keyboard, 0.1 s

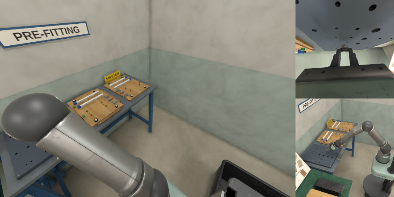R -580 562 410, -73 59 35, -43 0 -90, 22. Base. Camera 609, 0 63 77, 100 0 0

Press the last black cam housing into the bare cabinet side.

> d4 r1 w29 e2 x22
